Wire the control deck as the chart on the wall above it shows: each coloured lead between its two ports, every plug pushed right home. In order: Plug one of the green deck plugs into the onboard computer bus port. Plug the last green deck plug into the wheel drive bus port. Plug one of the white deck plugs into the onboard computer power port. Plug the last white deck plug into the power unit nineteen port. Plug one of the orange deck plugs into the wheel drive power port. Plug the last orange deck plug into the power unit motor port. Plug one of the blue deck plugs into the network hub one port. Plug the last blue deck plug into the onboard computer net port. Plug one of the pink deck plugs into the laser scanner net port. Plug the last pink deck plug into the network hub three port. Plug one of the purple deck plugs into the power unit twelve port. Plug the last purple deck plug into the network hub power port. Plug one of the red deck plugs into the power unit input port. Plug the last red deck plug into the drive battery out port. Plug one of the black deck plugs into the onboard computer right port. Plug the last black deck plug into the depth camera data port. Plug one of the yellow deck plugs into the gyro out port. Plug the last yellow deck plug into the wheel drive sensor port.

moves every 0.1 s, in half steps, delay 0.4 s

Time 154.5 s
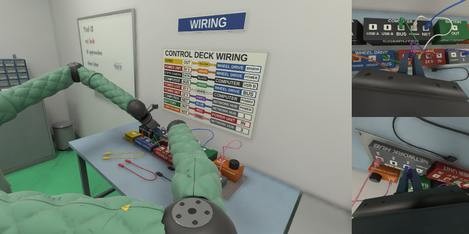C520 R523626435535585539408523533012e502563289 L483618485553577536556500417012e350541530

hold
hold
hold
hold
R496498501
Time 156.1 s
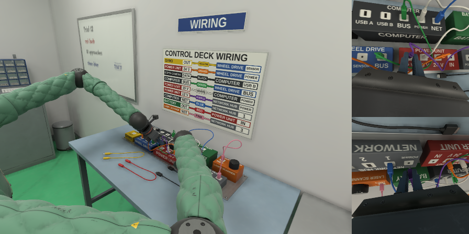C520 R524631448528576559410500544012e503572290 L483631486553576537558500419012e354548531

R498514500 L498516500
R498518498 L496520501
R498520498 L496522501
R498518500
R498512500498500500500
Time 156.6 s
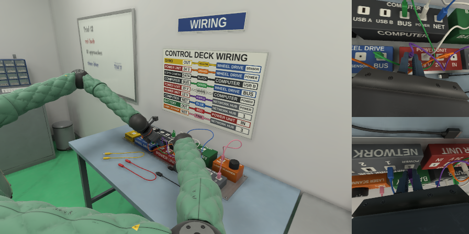C520 R524634448528576559410500544012e503574290 L483634486553576537558500419012e354550531

R498502500 L496502501
R498496498 L498496500e511498494
R498494498
L496494501
hold
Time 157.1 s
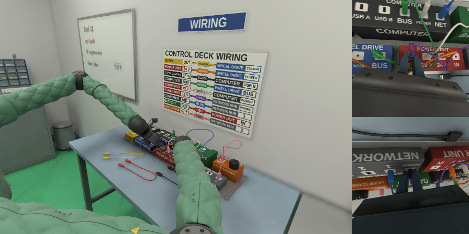C520 R524636448529575560410500544012e503576290 L483636486554575538558500419012e354552532

hold
R498498498 L496498501
R498502498500502500514 L496502501502500500514
hold
R498498498 L496498501
R495482495e501492506 L493484497
R489460488e498482500 L488466492500500502500
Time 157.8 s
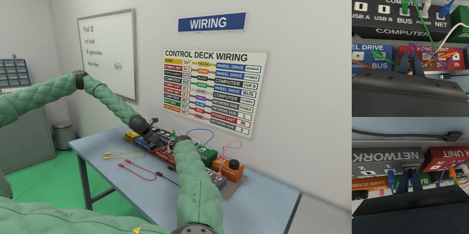C520 R524636448528575559410500544012e503575290 L483636486553576537558500419012e354551531

R480436474497500505500e495472487 L476450485504502509500e502470491
R469424460492502512500e493472479 L463448479509506521500e510454481
R450416447485506528500e493460479 L454444475517514539500e524430468
R426436434477510546510e493468485 L445464471521522559510e538434457
R406450424464514561500e495470495 L440476470522528573500e552438448
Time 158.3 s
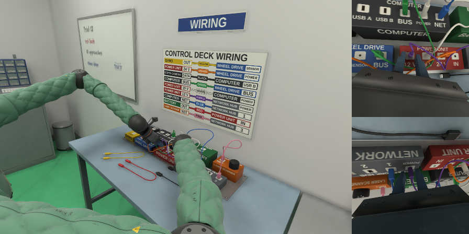C520 R524633447529575559410500544026e502573289 L482633486553576538558500418026e353549531

R390470415454518569500e499478506 L437494473517532580500e562456446
R381480411444522573500e502480518 L435508473512534585500
R381482411439522570500e504488520 L437518473504534585500
R381480411434522565500e506492527 L436526471496534585500
R383480411431522560500e506494529 L436526471490532586500
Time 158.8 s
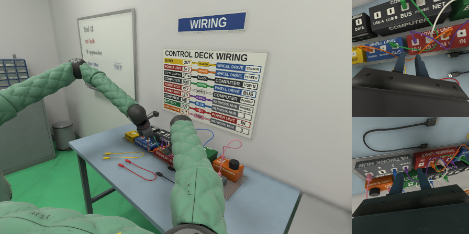C520 R509617432508589545417481552036e500564281 L470623479527586544539532414029e358532523

R385486414429518552500e507498531 L434526469484530585500
R393494419434514543500e507508523 L436528469478528580500
R407504430446510532500e505514515 L440532470476524569500e558546473
R421512439458506523500e504516507 L445532473476518558500e551526469
R446514458474504514500 L457524481484510538500e538522476
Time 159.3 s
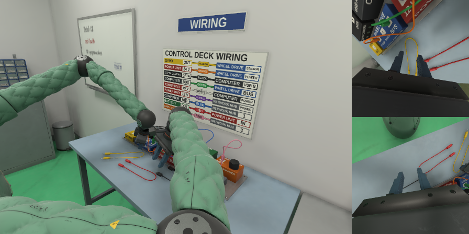C520 R479613409457590499446474580036e500560283 L454628472475585546480542411036e372529512

R464512473485502507500 L470518486491504522500e523526491
R481506488493500504500 L482508494494502510500
hold
L498498500500500500500
hold
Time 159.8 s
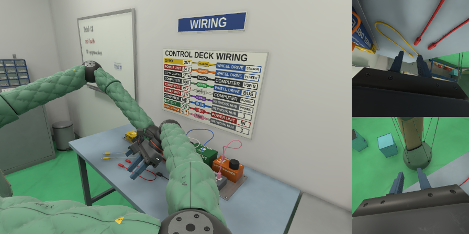C520 R458614392434569470457498590036e500561283 L441636465439568540449504414036e383535506

hold
hold
hold
hold
R498496498
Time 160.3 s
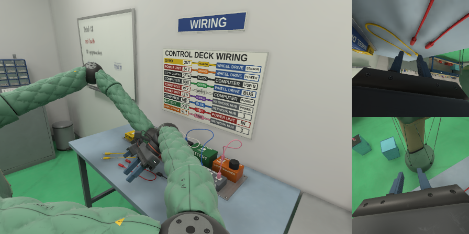C520 R456616390433567468457500590036e500562283 L439637464436566539448500415036e384537506

R498496498
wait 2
L496506501
L496514501500502500500
L496526501500504500500
L496532501
L496532501500502500500
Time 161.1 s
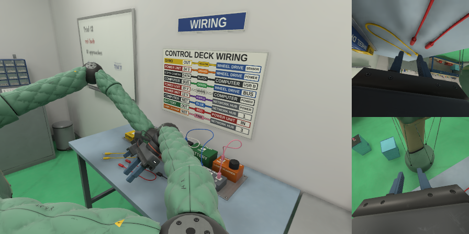C520 R456615390433567468457500590036e500562283 L439637464436566539448500415036e384537506

L496528501
L496518501
L496512501500500500464
Le512508491
hold
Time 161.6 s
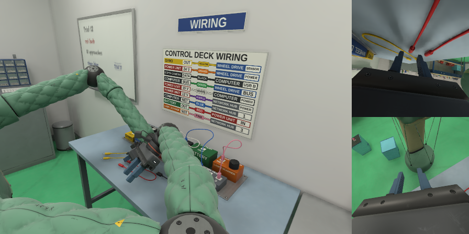C520 R456615390433567468457500590036e500562283 L439644465437566540446500416036e386541506

hold
hold
hold
L498496500
L498484500
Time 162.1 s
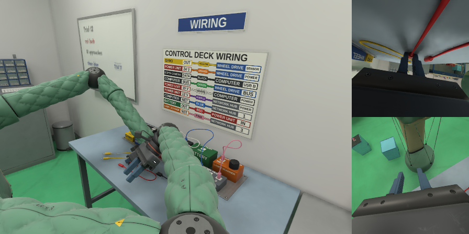C520 R456615390433567468457500590036e500562283 L438647465437566541446500416011e387543506

R497498503 L496470501499500496500
R490500519 L494454510499500486500
R480504541 L491442524496498472500
R468508570500502500500 L487442546490496453500
R459514595e517504609 L482448559487494437500e364460580
R455516606498502502500e515504619 L479458564483492432500e347460578
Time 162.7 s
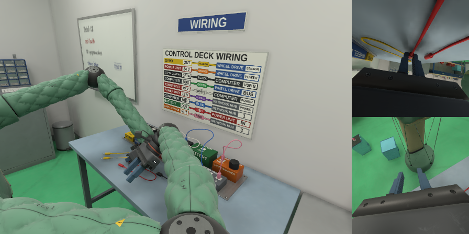C520 R456616390433567468457500590036e500562283 L438645465437567540446500416012e385541506

R459516603e511508616 L482464559481492432500e344484573
R460516599e506514615 L486470558478490435500e334516577
R460516599500502502500e502516614 L486476558476490436500e330546575
R459516597e497516611 L486482556474490438500e334564566
R461520596e493520610 L486486556472490438500e333578559
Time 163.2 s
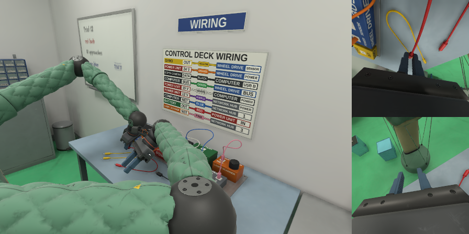C520 R448619409432566468458501591036e504561303 L435632476470590532452515413012e356529523

R463524592500502500500e490524606 L484488557471490441500e336590546
R465532583e487530599 L486490550472492447500e357588531
R470540572e486534587 L490492537477494460500e397570516
R479540554e487532570 L494494522484496475500
R487532535502502502500e490530549
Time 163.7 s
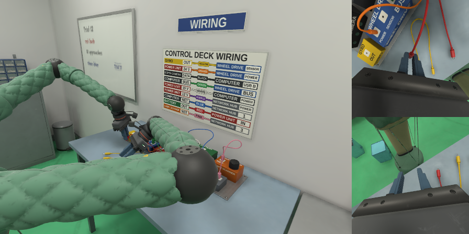C520 R439624435431565468459501591036e504564331 L432627491523597510470517406012e311538540

R493518516e494518528 L502498498
Re496514519
R498500498
hold
hold
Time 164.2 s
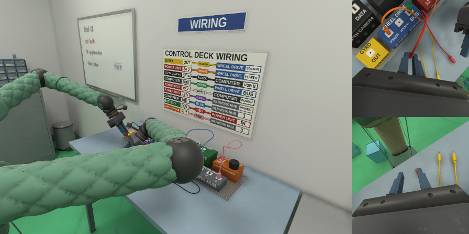C520 R432633453430564469459501591036e501569350 L430625500551586496479507403012e286552545

hold
hold
R501496496 L503496493
R503496493 L505496493
hold
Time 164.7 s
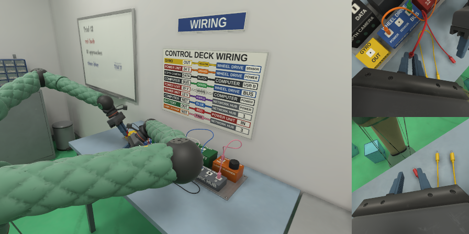C520 R432634454430564469460500592036e501570351 L430626500551586496479508403012e286552545

hold
R498498498
hold
R492502500500492500500
R484506501502480498500
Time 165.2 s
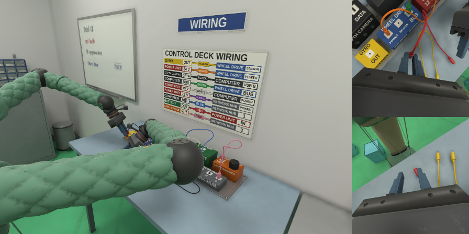C520 R432634453430564469460500592036e501570350 L431625500551586496479508403012e287552545

R472518504502472498500
R469532507502466498500
R474544504500472498500e479528564
R488546501500486500500e486524540
R495538497500496500500e492526522
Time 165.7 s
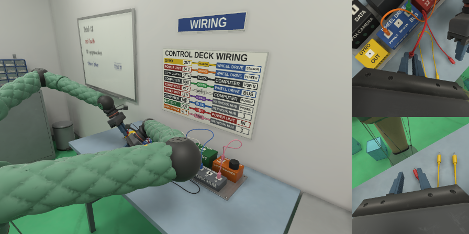C520 R430636454433565463452500588036e500571354 L431625500551586496479508403012e287552545

R499524496500498500464e496524511
R500510498
hold
R500500498
hold
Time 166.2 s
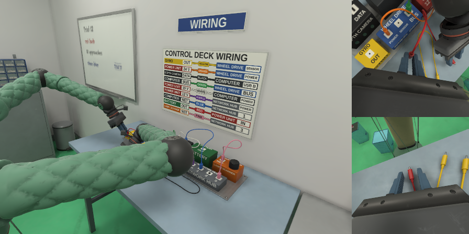C520 R426646455440565453439500579036e497575364 L431626500551586496479508403012e287552545

R502490498502500500500
R504474499504500499500
R516446501513498501500 L499496496
R533418501526494505500e510472469
R554398503536490507500e514464452 L507490492500500498500
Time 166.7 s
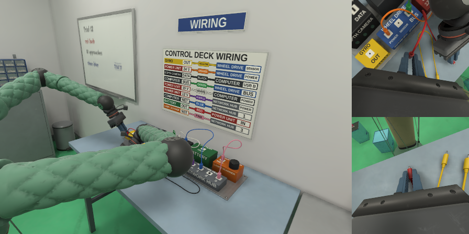C520 R426647455440565453438500578012e496576365 L431626500551586496479508403012e287552545

R571386505548488506500e517466437 L519480486500498498500
R577386506552486503500 L542462477499496496500
R583384507555482500500 L566450465499492494500e575472496
R588396510555480498500 L583442458496490493500e591466493
R599412512554480496500 L592442454496490491500e602468488
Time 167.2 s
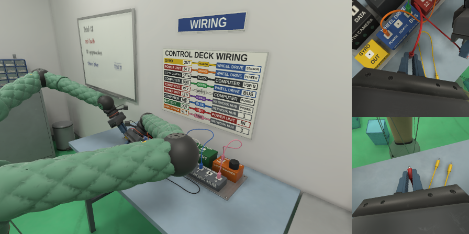C520 R434629456441572464434483573012e499569357 L432625499551586496479507403012e287552545

R611442513554478495500 L598454450496492491500e611476484
R624466514555476490500 L604468449498492492500e617486483
R632486517554478486500 L607482446498492492500e622492478
R637494518555478482500 L609490444496492493500e625496473
R639498517555476478500 L609490444496494493500e624500467
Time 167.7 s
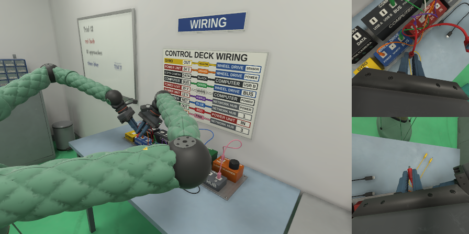C520 R458604459445583493424453545012e503563338 L451612490556583497487506401012e304544543

R639498519552476476500 L609490444496494493500e621506464
R642498521551478473500 L609494444496494493500e620512460
R642496523551478471500 L611492445496492491500e621514454
R638498522548478467500 L600500450498492490500e605518457
R636502522546480466500 L588514454498494492500e597528459
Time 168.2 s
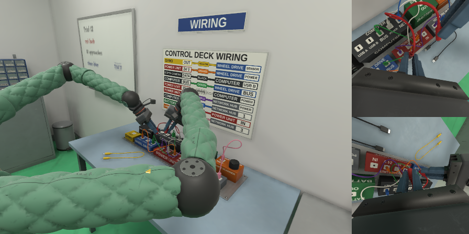C520 R494601463456586524411454503012e505569326 L479609476561579499493504400012e334539536

R612522519538484469500 L565538468499496494500e577540469
R587548516529488473500 L541562481e559554481
R552570513519494482500 L519578492e543560491
R524582509510498490500 L506578499500498498500e532558495
R507576505505498495500 L500564498e524550497
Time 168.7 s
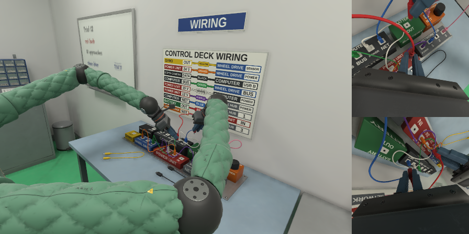C520 R530601468470580552406485470012e505577321 L506611462565576500499501400012e360541525

R500552500 L498542498e518540498
R496524499 L498518498e514524497
hold
hold
hold
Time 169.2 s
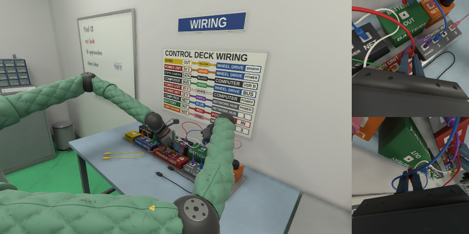C520 R541619470476576561407500464012e505589320 L511629460566575501501500400012e369552523

hold
hold
L496498501
R495496503 L495498503
L493496504
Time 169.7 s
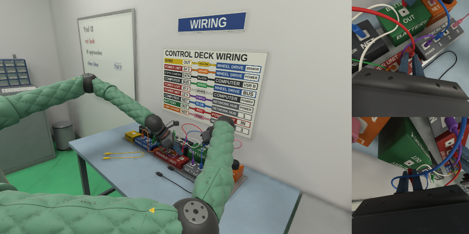C520 R541622470477576561407500464012e505590319 L511631460566575501501501400012e370554523

R495496503 L495496503
hold
hold
hold
hold
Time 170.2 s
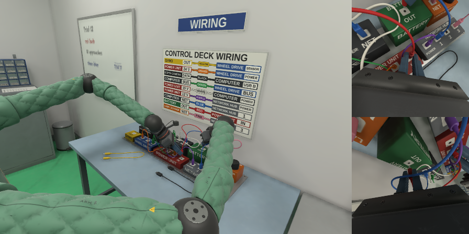C520 R541622470476576561407500464012e505590320 L510631461566575501501501400012e369554523

R496500501502500500500 L498504500499500494500
R496504499 L500508498498500490500
R498506498 L498510500
R498506498 L498506500
R498510500 L498510500
R498514500 L498516498
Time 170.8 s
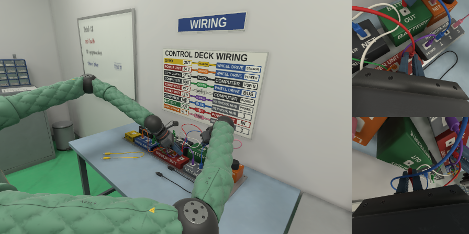C520 R541622471477575561407500464012e505591320 L510632461568573501501500400012e369555524

R498518500 L498518500
R496524501 L498522500e513520495
L498518500e515514493
hold
R496504501 L498502498
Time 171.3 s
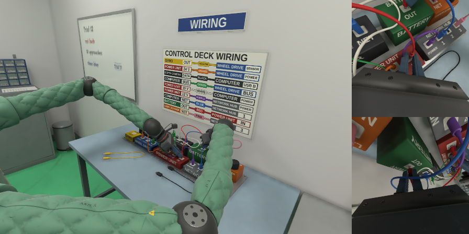C520 R541625470476575562407500464012e505592319 L510635461570572501501500400012e369559525

R497496503 L498496498
L498494498
hold
R496496501
hold
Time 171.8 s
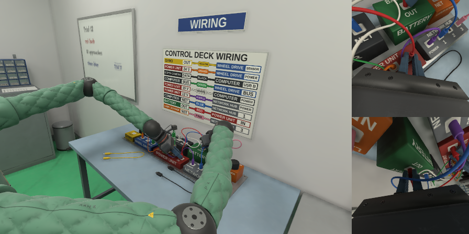C520 R541626470476575562407500464012e505594319 L511637461570572501501500400012e369560525

hold
R496498501 L498498498
R496502501500500500515 L498502498498502498515
R496502501500500500514 L498502498498502498514
R496498501 L496498499
R498484500e499492516 L492486500
R499460496e501482516 L486466501
